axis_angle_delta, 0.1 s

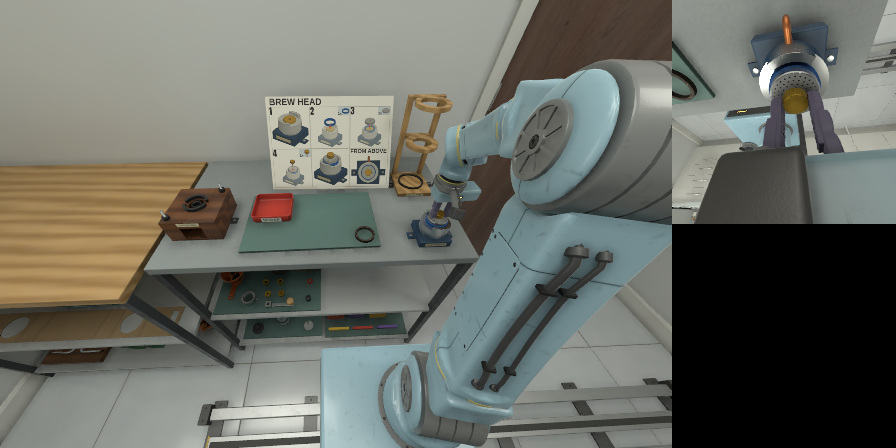R 438 -104 98, 0 0 -100, 5 -100 0, 24. Base. Camera 19 181 516, 68 -3 -73, -4 -100 0

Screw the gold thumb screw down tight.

position: 0.6 -0.2 -0.1; rotation: 0.01 0.00 -1.00 25.3; gripper: 0.0
base: 0.0 0.0 0.0
